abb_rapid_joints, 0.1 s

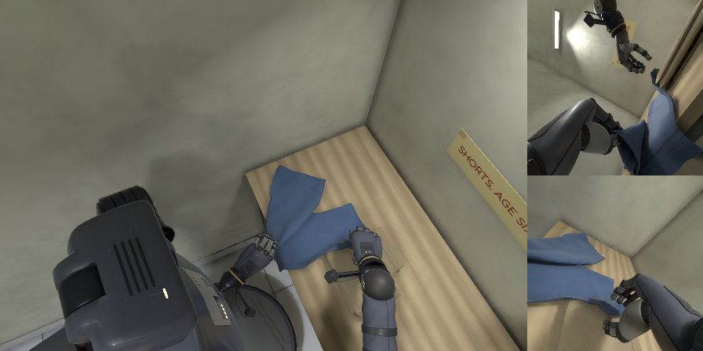R joints 33 35 -48 108 50 -57 -3, 502 -55 904, 9 12 -99, 59 80 15, 37, tips 15 20 124, 21 73 125, 4 73 125, -12 73 122, -27 76 110. L joints -21 23 -59 112 -101 -74 71, 324 108 871, 75 42 -51, -63 25 -73, 0, tips 16 -39 125, 21 -52 126, 2 -47 125, -12 -47 122, -27 -49 110. Torso joints 754. Base. Camera 204 -183 1916, 19 42 -89, 82 -56 -9
T_ROB_R: MoveAbsJ [33.1,34.5,-48.5,108.1,49.9,-57.3,-2.5], vmax, fine, tool0;
T_ROB_R: g_MoveTo 37.4;
T_ROB_R: Set_thumb [15.1,20.4,124.5];
T_ROB_R: Set_index [21.1,72.8,125.5];
T_ROB_R: Set_middle [4.1,72.9,125.1];
T_ROB_R: Set_ring [-12.3,73.3,121.8];
T_ROB_R: Set_little [-27.3,75.5,109.6];
T_ROB_L: MoveAbsJ [-20.7,22.7,-59.1,112.2,-101.3,-73.5,71.5], vmax, fine, tool0;
T_ROB_L: g_MoveTo 0.0;
T_ROB_L: Set_thumb [15.7,-39.0,124.9];
T_ROB_L: Set_index [21.2,-52.1,126.2];
T_ROB_L: Set_middle [2.4,-46.6,125.0];
T_ROB_L: Set_ring [-12.5,-46.8,121.8];
T_ROB_L: Set_little [-27.1,-48.9,109.5];
Set_torso [753.8];
Set_base [0.0,0.0,0.0];

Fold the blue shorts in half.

T_ROB_R: MoveAbsJ [33.5,34.2,-48.5,108.4,49.4,-58.4,-1.5], vmax, fine, tool0;
T_ROB_R: g_MoveTo 37.9;
T_ROB_R: Set_thumb [14.9,20.5,124.5];
T_ROB_R: Set_middle [4.3,73.5,125.3];
T_ROB_R: Set_ring [-12.3,73.5,121.9];
T_ROB_R: Set_little [-27.2,75.7,109.6];
T_ROB_L: Set_thumb [20.0,-75.8,105.5];
T_ROB_L: Set_index [18.8,-28.6,115.0];
T_ROB_L: Set_middle [5.4,-37.5,119.7];
T_ROB_L: Set_ring [-12.5,-47.6,121.9];
T_ROB_L: Set_little [-27.1,-49.3,109.5];
